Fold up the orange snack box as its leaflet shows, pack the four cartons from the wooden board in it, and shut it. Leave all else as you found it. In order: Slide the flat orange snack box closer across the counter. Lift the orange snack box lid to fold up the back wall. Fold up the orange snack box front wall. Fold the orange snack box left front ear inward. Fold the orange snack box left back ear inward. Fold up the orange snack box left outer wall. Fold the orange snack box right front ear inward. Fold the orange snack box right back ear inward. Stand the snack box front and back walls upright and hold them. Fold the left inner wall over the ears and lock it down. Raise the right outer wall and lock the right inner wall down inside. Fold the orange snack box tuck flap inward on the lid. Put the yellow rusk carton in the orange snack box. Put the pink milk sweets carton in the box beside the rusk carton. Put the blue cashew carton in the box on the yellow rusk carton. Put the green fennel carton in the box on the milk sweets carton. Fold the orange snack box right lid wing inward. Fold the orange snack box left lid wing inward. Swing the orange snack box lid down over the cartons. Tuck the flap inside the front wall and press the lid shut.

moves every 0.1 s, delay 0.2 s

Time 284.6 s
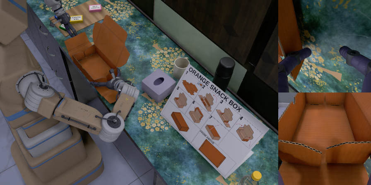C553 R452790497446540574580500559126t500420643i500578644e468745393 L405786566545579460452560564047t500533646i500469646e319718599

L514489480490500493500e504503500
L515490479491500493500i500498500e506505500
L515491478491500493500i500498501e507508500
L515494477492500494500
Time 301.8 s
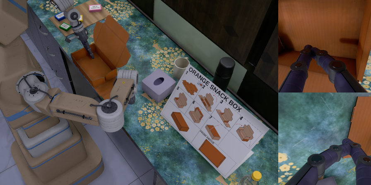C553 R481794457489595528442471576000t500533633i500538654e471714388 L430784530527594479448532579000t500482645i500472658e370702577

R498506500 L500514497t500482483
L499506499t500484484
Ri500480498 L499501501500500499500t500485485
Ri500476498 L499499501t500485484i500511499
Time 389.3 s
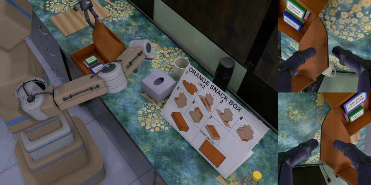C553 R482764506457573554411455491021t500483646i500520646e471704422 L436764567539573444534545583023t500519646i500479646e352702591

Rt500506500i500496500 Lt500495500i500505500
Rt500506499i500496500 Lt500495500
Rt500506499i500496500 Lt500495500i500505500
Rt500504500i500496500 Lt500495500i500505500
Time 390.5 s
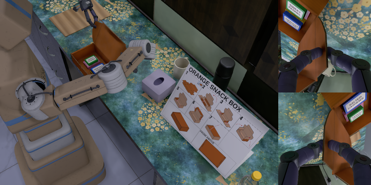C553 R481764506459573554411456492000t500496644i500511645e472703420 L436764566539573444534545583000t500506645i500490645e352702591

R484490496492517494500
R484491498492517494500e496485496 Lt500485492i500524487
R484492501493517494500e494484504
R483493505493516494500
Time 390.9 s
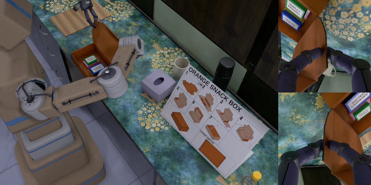C553 R477762504475581553409462515000t500496645i500511645e472700414 L436764567539573444534545583000t500506645i500490645e351702591

R483493508492516495500
R483495510492516495500
R484496511492516494500
R486497512492517494500
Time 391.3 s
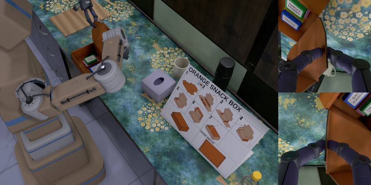C553 R471759505497589546414474543000t500497644i500510645e468691419 L436764567539573444534545583000t500506645i500491645e351702591

R488498512493516495500
R492499509496509497500
R495499504498503499500
R498499500
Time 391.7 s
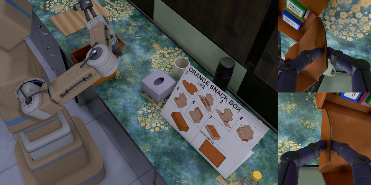C553 R467759509512592537423485563000t500497644i500511645e462687430 L436764567539573444534545583000t500506645i500491645e351702591

R500499498501498501500t500510495i500481491
R509501491503493503500t500504498i500493497
R516503485505488504500t500499500i500501500
R515502485507485505500t500497500i500503500
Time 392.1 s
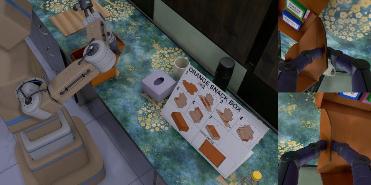C553 R467759510514593535424487564000t500497644i500511646e463688430 L436764567539573444534545583000t500506645i500491645e352702591

R507500491508483506500t500495500i500505500
R502499494508482506500t500479501i500517500
R502498493509482506500t500475501i500513500
R503497488509483506500t500483501i500509500
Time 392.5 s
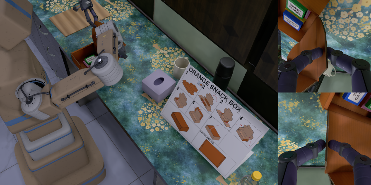C553 R472760506500590544415477547004t500493644i500514646e468692420 L436764567539573444534545583000t500506645i500491645e352702591

R506497485508483506500t500494500i500503500e506509481
R511499482507485505500i500503500
R516501481506487505500t500497500i500505500
R521504483505489504500
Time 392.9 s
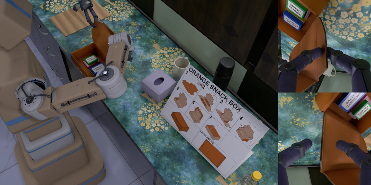C553 R473759501478582553409464518039t500471645i500527646e472697409 L436764567539573444534545583000t500506645i500491645e352702591

R522507488504491503500
R514505494
hold
R499499499500500500500
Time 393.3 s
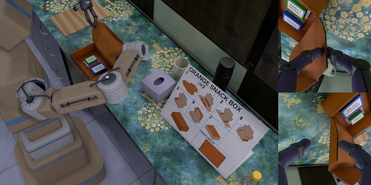C553 R481761496466577554409458503046t500469645i500531646e473700408 L436764567539573444534545583000t500506645i500491645e351702591

hold
hold
R509507511501496502500t500499500i500501500
R516514521503493505500
R505509522505492505500
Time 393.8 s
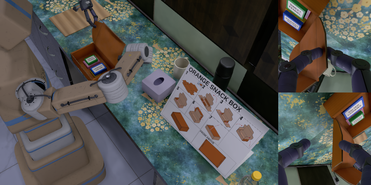C553 R482761495465577554409458501046t500468645i500531646e473700409 L436764567539573444534545583000t500506645i500491645e351702591

R488499516507493504500
R481494510509493503500
R481495509511491504500
R484497511512491506500t500500501
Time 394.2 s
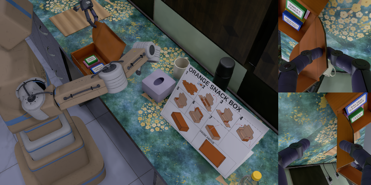C553 R483764504453569555413452487048t500468645i500532646e472706422 L436764567539573444534545583000t500506645i500491645e351702591

R486499513512491506500
R488500513510492505500i500502501
R490500513507494504500
R492500512
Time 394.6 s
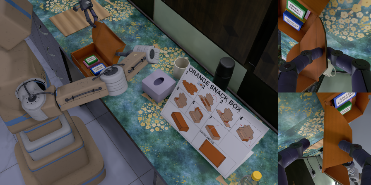C553 R477763509442558558419449470047t500467646i500531646e472711425 L436764567539573444534545583000t500506645i500491645e351702591

R493500511501499501500t500502500i500500501
R494500508t500505499i500494499
R495500506t500509498i500487497
R496500504t500515496i500479494
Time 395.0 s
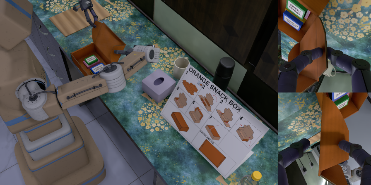C553 R474764515436552557423448462046t500469646i500531647e470715432 L436764567539573444534545583000t500506645i500491645e351702591

R498500503i500481495
R498500502t500502500i500494499
R497499502i500500501
R496499502i500501501
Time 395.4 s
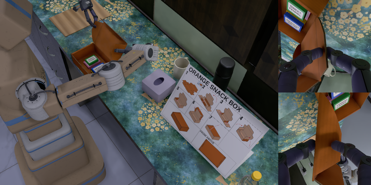C553 R473764517437552558423448462019t500480643i500516643e469716434 L436764567539573444534545583000t500506645i500491645e351702591

R497499501t500496501i500506502
R497499500
R498499500i500504501
R499500500
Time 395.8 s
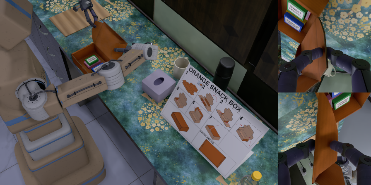C553 R472764518437552558423448462022t500479644i500517644e468716435 L436764567539573444534545583000t500506645i500491645e351702591

R499500500
hold
Ri500499500
hold
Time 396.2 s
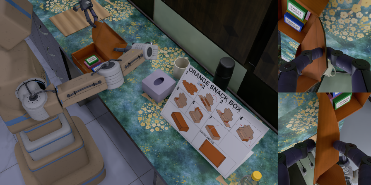C553 R472765519437552558423448462029t500476645i500522645e468716436 L436764567539573444534545583000t500506645i500491645e351702591

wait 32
Lt500484491i500522488
hold
hold
hold
hold
hold
hold
hold
hold
hold
hold
hold
hold
hold
L499498497501499501500
L496494494504491504500
L493490490508484508500
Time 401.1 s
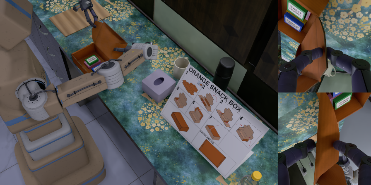C553 R472765519437552558423448462029t500476645i500522645e468716436 L436764567539573444534545583000t500506644i500491645e351702591

L493490487508482508500e494485497
L495491486508483507500
L497492485507485506500
L499493484508485505500
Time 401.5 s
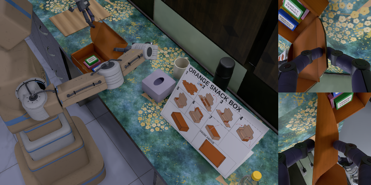C553 R472765519437552558423448462029t500476645i500521645e468716436 L434762564542582460512539591000t500506645i500491645e348699591

L500494484508486505500
Rt500504499i500495499 L502495485507486505500
Ri500496500 L504495484507485506500
Rt500504500i500496500 L505497484508485506500
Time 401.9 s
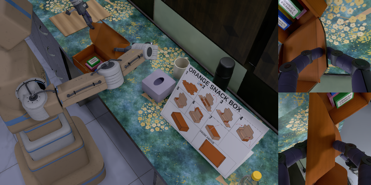C553 R472765519437552558423448462028t500476645i500521645e468716436 L434759558542588478489528595000t500506644i500491645e350693588

Rt500505500i500496500 L507497485508486505500
Rt500506499i500495499 L507498486507486505500
Rt500507498i500492498 L505499491504491503500
Rt500507498i500491497 L502499496502496501500
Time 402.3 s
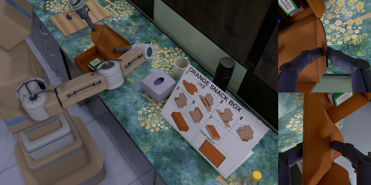C553 R472765519437552558423448462020t500480645i500517645e468716436 L436759553538592496468517593000t500506645i500491645e360686581

Rt500506499i500493498
Rt500506499i500496500 L497499502500501500500t500488494i500517492
Rt500507498 L494501512497506499500t500496498i500506498
Rt500508497 L491503522494511497500t500501500i500499500
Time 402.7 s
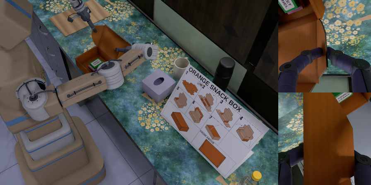C553 R472765519437552558423448462009t500483645i500509642e468716436 L437759552536593501462514591000t500506645i500491645e365684577

Rt500509497i500496499 L491502519493514495500t500503500i500498500
Rt500510497i500493498 L493500511493516494500t500504499i500498498
Rt500512495i500490496 L494498505492517494500t500519500i500487499e479513514
Rt500507497i500497499 L494497504491518494500i500483500
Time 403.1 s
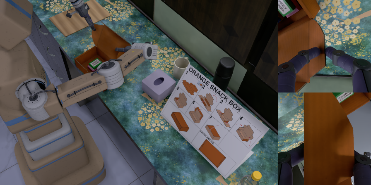C553 R472765520437552558423449462008t500485645i500509643e468716436 L435760558540591487478523595006t500509645i500486646e356689585

Rt500507497i500499500 L492496506491517494500t500513501i500483500
Rt500508497i500500501 L489497509491517494500t500505501i500488500
L487499515492515494500t500503500i500497500
Rt500507498i500497500 L488501520494513495500t500505500i500499501
